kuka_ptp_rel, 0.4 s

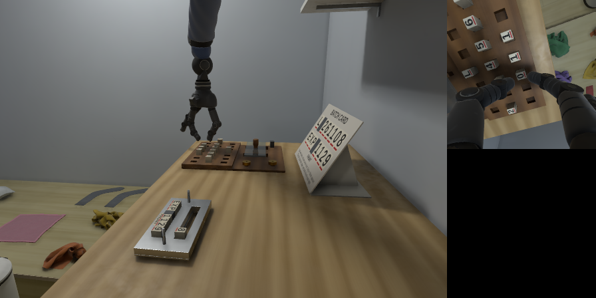R joints 91 58 -119 86 -62 3 48, 756 -567 871, 0 0 -100, 34 94 0, 71, tips 0 -24 177, 15 20 178, -15 118 160. Torso joints 836. Base. Camera -299 -848 1122, 94 18 -27, 19 -98 -1

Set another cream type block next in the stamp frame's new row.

PTP_REL {A1 -0.68, A2 -0.13, A3 0.00, A4 -0.29, A5 0.58, A6 -0.14, A7 -0.36}
GRIP(71.1)
